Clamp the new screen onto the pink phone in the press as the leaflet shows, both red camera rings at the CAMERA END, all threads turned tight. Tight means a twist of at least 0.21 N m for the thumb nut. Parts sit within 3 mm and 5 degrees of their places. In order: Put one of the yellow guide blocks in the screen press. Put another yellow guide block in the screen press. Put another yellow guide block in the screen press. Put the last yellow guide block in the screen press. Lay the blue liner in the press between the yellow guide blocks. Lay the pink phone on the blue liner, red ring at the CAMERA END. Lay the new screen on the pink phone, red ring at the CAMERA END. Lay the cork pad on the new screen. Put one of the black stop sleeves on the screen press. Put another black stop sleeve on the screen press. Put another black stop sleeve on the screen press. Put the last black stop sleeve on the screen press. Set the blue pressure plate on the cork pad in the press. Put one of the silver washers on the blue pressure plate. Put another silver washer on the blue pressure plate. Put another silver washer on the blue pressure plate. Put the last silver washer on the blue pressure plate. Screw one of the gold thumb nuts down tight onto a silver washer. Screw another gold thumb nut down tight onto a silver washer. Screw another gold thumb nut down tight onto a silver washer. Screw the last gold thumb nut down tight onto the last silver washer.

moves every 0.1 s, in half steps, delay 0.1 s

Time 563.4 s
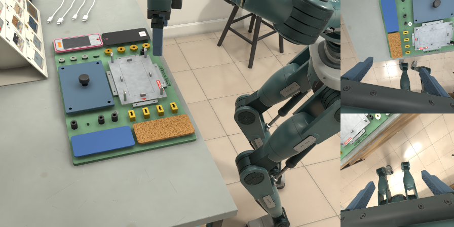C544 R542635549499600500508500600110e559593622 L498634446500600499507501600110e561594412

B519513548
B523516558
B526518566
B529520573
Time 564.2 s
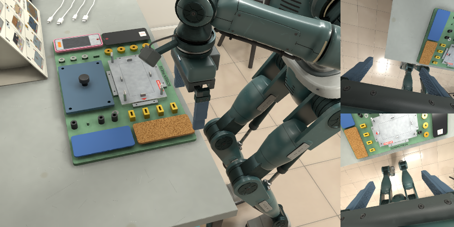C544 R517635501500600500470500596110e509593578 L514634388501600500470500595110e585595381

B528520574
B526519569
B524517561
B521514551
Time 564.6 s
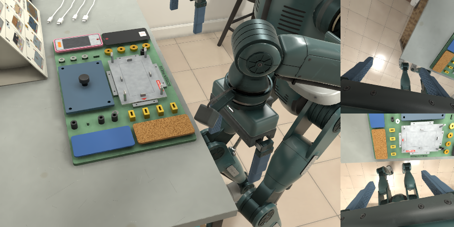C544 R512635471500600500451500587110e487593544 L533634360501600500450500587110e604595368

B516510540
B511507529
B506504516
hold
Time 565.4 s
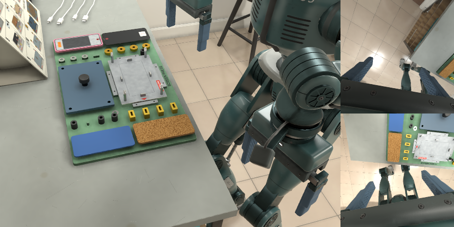C544 R512635455500600499442500581110e478593520 L545634347501600500441500581110e617595362

hold
hold
R499526504500504500460
R497554510500508500460
R494580515500514500460
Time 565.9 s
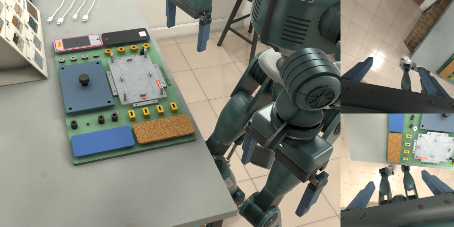C544 R512639455500600499443500582102e477596521 L545634347501600500441500581110e617595362

R493594517500516500460
R492602519500516500460e488542519
R492604519500516500460
R494604521500518500500
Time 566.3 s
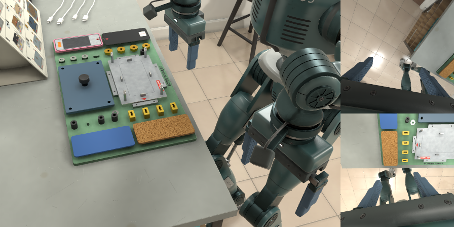C544 R511656458500600500451500587071e475603524 L545634347501600500441500581110e617595362

R493602523500518500500
R490600526500518500500
R490594526500516500500
R491578524500514500500
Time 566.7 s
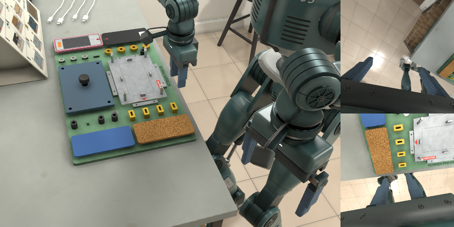C544 R509678463500600500463500593040e473614528 L545634347501600500441500581110e617595362

R492556519500510500500
R497530511
hold
hold
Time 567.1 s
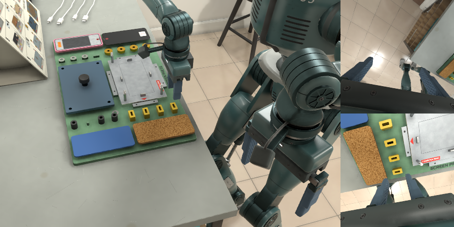C544 R507690467500600500470500596040e473621531 L545634347501600500441500581110e617595362

R500500500
R500504500
R500526500e501508496
R502548501e501520490
R502554501e500526494
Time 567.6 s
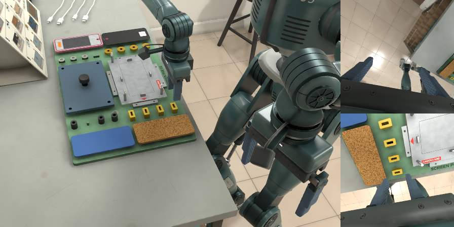C544 R507693467500600500470500595040e473622531 L545634347501600500441500581110e617594362

R502548501e500522494
R501538498
R500530500
R500516500
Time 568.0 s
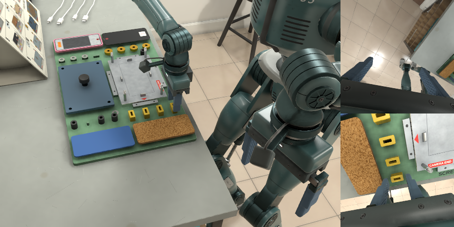C544 R508703467500600500470500595040e473627529 L545634347501600500441500581110e617595362

hold
R500500500
hold
R500500500500500500460
hold
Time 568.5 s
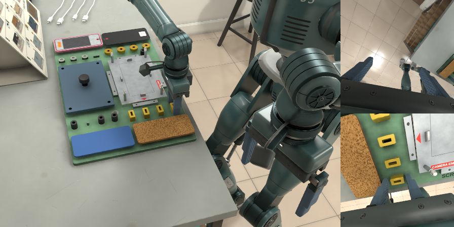C544 R508705467500600500470500595040e473627529 L545634347501600500441500581110e617595362

hold
hold
hold
hold
R500480500
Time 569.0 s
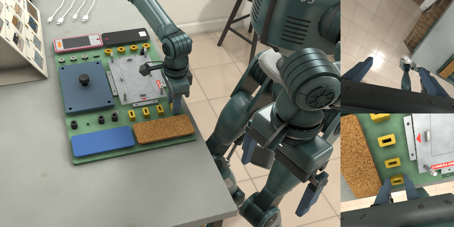C544 R508705467500600500470500595029e473627529 L545634347501600500441500581110e617595362

R500458500
R498434499
R496422505
R482432532
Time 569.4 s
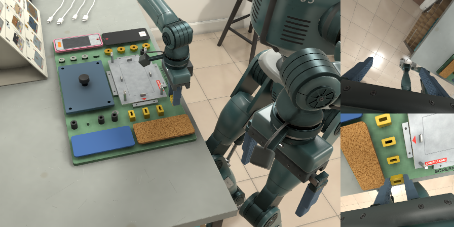C544 R507693467499600500470500595029e473621532 L545634347501600500441500581110e617595362

R466454565500500500500
R456478585
R452492590
R449500593500500500500
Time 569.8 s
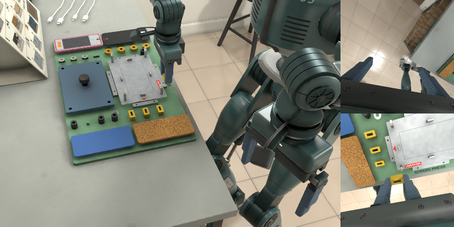C544 R499686483499600499470500595029e477619554 L545634347501600500441500581110e617595362

R450504591e556502615
R456520585e554506591
R462536570
R477550543
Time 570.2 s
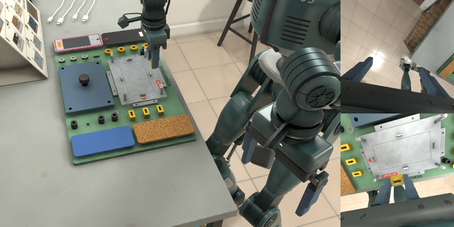C544 R490689499500600499470501595029e486620571 L545634347501600500441500581110e617595362

R492550514
R498532499
R501510498
hold
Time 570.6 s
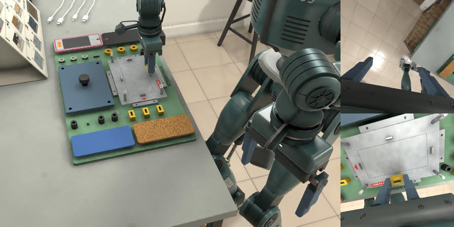C544 R488697502499600500470500595029e489622575 L545634347501600500441500581110e617595362

hold
R501502502
R503506505
R503508505
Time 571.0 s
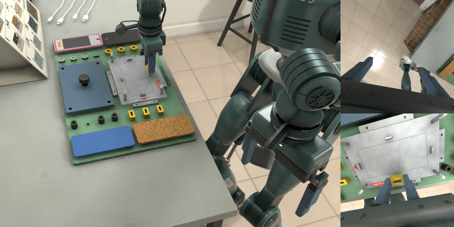C544 R489697503499600500470500595029e489622576 L545634347501600500441500581110e617595362

R501508502
R500510500
R500512500
R500514500
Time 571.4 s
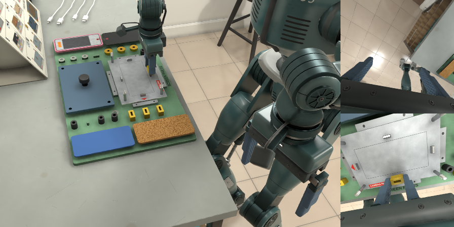C544 R489700503499600500470500595029e489623575 L545634347501600500441500581110e617595362

R502516501
R502512501
hold
hold
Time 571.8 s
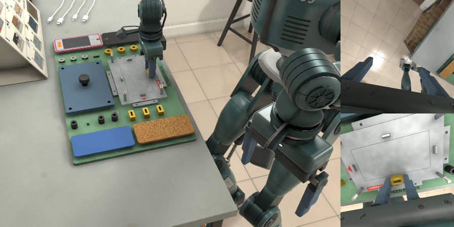C544 R489702503499600500470500595029e489624575 L545634347501600500441500581110e617595362

hold
R500500500501500498511
hold
hold
hold
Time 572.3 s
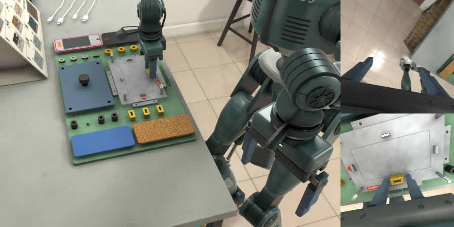C544 R489702503500600500470500595040e489624575 L545634347501600500441500581110e617595362

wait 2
R500482500
R500446500
R504432480
R512444445
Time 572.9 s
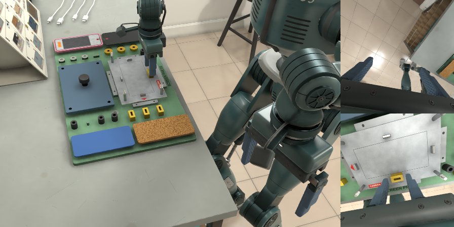C544 R489697503500600500470500595040e490623576 L545634347501600500441500581110e617595362

R519468416e443482410
R521484400502500501500e438484387
R523496396e446490382
R523502396e458498383
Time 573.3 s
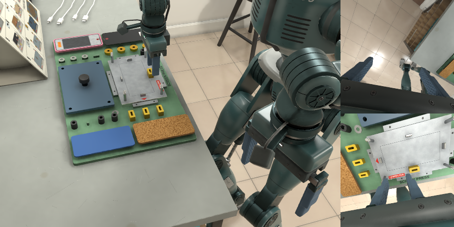C544 R493689485500600500470499595040e477619554 L545634347501600500441500581110e617595362

R521510402e471504389
R519530414e480512400
R515546436
R507552469
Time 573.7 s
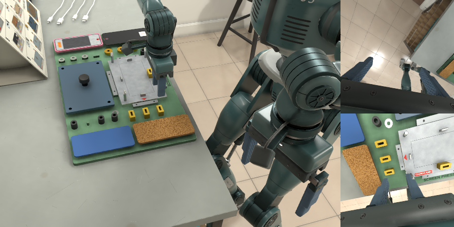C544 R497693466500600501470499595040e473621533 L545634347501600500441500581110e617594361

R500542494
R498520501
hold
hold
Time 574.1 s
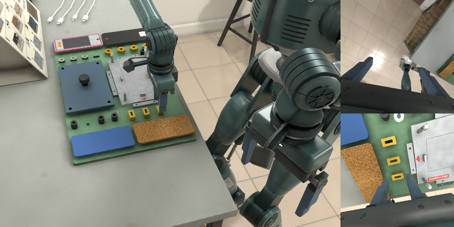C544 R498699463500600500470500595040e473624531 L545634347501600500441500581110e617594361

hold
R499510502
R501520502
R501528502
R500526500
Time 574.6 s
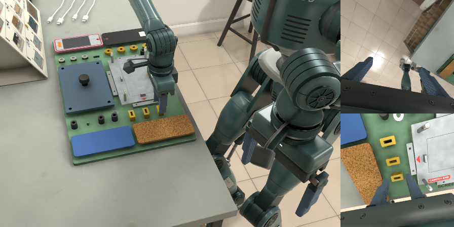C544 R498702464500600500470500595040e473626531 L545634347501600500441500581110e617594361

R500516500
R500506500
hold
hold
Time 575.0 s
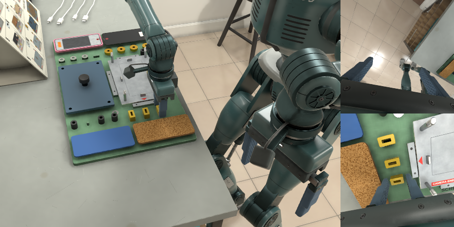C544 R498705464500600500470500595040e473627531 L545634347501600500441500581110e617594361

R500500500499500502460
hold
hold
hold
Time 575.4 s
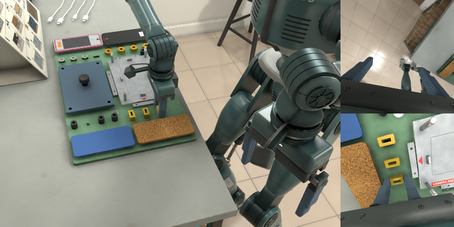C544 R498705464499600500470500595030e473627531 L545634347501600500441500581110e617594361

hold
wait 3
R500472500
R494444505
R467440532
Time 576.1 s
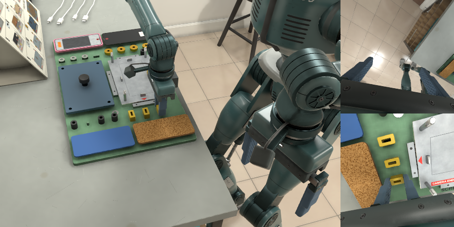C544 R498703464499600500470500595029e473626531 L545634347501600500441500581110e617594361

R439458563
R420478585
R415492589501500498500
R411500590
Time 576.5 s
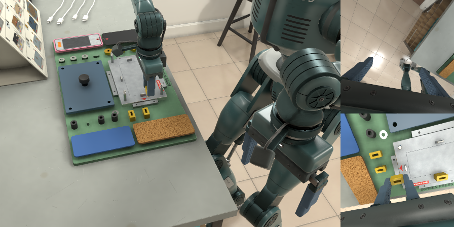C544 R487694475499600499470500595029e475621547 L545634347501600500441500581110e617594361

R415504587e534496583
R430514573e527498558
R452522550e519504535
R474518526e508504515
